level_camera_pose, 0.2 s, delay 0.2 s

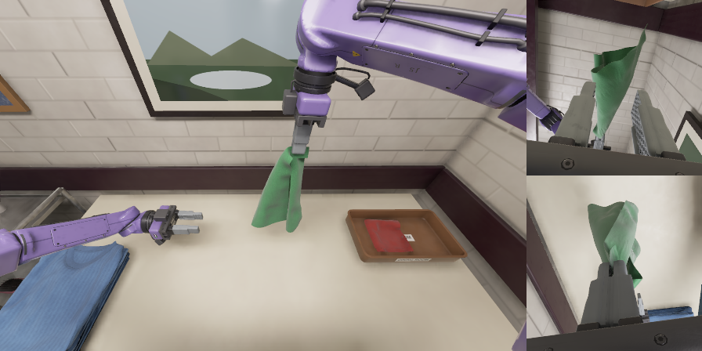R 77 235 345, -6 100 0, 1 0 -100, 2. L -208 511 332, 100 6 1, -1 0 100, 38. Base. Head 0 43. Camera 757, 0 68 73, 100 0 0
R519559336494600500501500400002 L448628333600506501499500600038 B500500500 E500500

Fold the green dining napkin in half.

R519559336494600500501500400005 L461629334600503501499500600038
